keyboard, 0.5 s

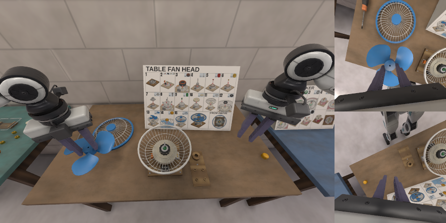R 288 342 238, 0 100 0, -86 0 51, 26. L -289 375 204, 0 100 0, 88 0 47, 38. Base. Camera 571, 0 68 73, 100 0 0

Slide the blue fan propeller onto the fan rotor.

L> d113 r2 w18 e4 x38
